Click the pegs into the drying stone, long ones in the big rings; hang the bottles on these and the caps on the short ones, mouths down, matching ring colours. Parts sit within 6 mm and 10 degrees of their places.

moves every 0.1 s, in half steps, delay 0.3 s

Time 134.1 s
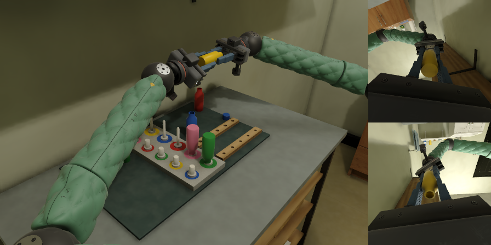C531 R522579481433500426573517434035e680609497 L520579479567501574436450559035e451604318

R501496498 L498496496
R508496506 L493496489
R517496517 L485498480
R531500535505498497500 L470502471495502506500
R537506550511496496505e506484502 L457506468490502515500
R525516548520494491500 L456510478484504523500
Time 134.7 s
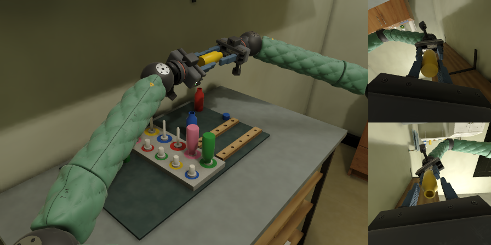C531 R523579482433500426573517434053e680609497 L520579478567501574436450559036e451604318

R509524540528492487500 L463518491479506527500e492424504
R495528532534488483500 L467520499477508528500e498418522
R489528530535488485500 L469520503477506528500e503424528
R487526526535490485500 L470518502476506530500
R488526524535490485500 L470518502476506530500
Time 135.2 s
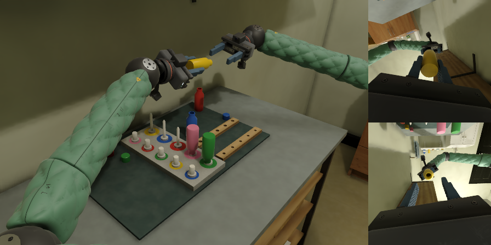C531 R529582492436513424577521439058e682604497 L511582473568517571445448565036e447593312

R490526522534490483500 L470518502477506528500
R488526524534488483500 L470518502479506529500
R489526527535490485500 L468516502479506529500
R487528526535490485500 L468516502476506530500
R489524527535490485500 L469516501476506530500
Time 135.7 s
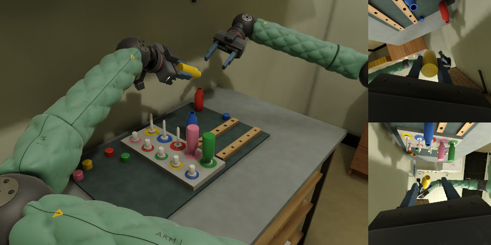C531 R526590500448544427585526455058e672596500 L503588475564547561462451578036e448573316

R489524527535488485500 L469516501476506530500e528448551
R490524528535490485500 L466516501479506529500
R490524528537490483500 L466514501479506529500
R491522531537490483500 L466514501476506530500
R491524531534488483500 L467514499476506530500
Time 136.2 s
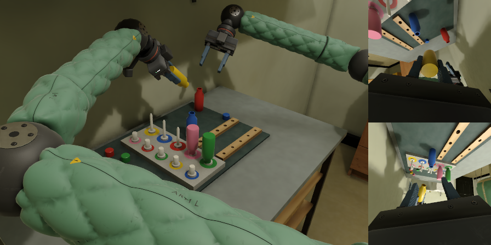C531 R523598508462570440592525471058e661589501 L494593476552573545478460589036e453559324

R489524530534488483500 L469514501477506528500
R488522531535490485500e446474497 L464514500479506529500
R489520530535490485500 L464514500479506529500e541474564
R491520531535490485500 L464512500478506531500
R489524532535488485500 L466512501478506531500
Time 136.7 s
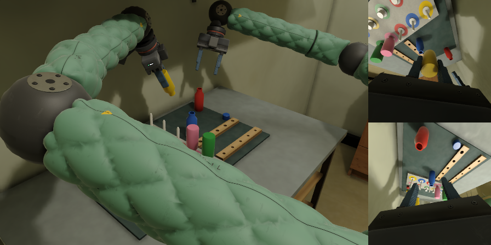C531 R521605517479590461598517487058e651583501 L486598477533591527492475596036e460547335

R489530532535488485500 L467522499477506528500
R490542528530492488500 L470532499481504523500
R492546519523494490500 L476536498485504519500
R495542509515496494500 L486532499493502512500
R499526502507498498500 L497522497
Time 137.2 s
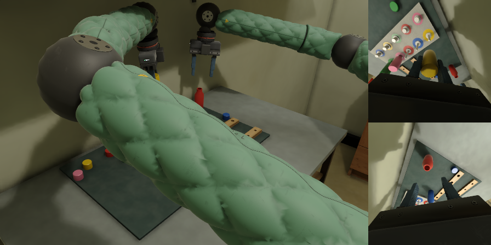C531 R518612526495599489600505500058e643577501 L476602478509599507501493600036e469539346

R501512498 L499510494
R503504497 L501504496500500500500
hold
hold
R500498497 L500498497
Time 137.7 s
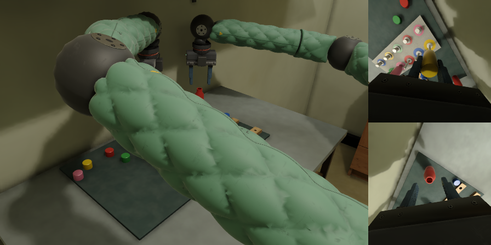C531 R517621529500600500600500504058e641578500 L473610478500600500503500600036e472540350

hold
L501498496
R500504497 L501508496
R500516497 L500524497
R500534497 L500542497
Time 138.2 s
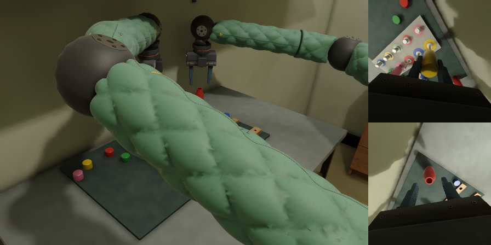C531 R517622529500600500600500503058e641579500 L473610479500600500503500600036e472541351

R500546497 L500554497
R501552496 L500560497
R501544496 L500558497e506542525
R501532496 L501548496
R501516496 L501530496
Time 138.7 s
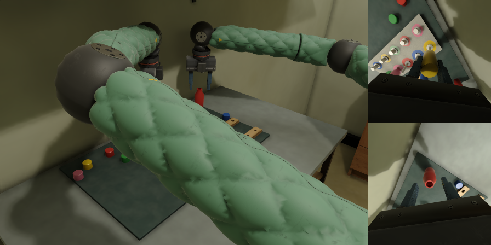C531 R517629529500600500600500503058e641582500 L473619479500600500503500600036e471545351

R501506496 L500516497
L500506497
R500498497
hold
R500498497500500500475 L501498496500500500517
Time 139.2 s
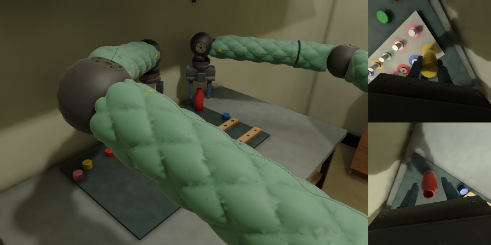C531 R517637529500600500600500503058e642585500 L473630479500600500503500600036e470549353

R500496497
hold
hold
hold
hold
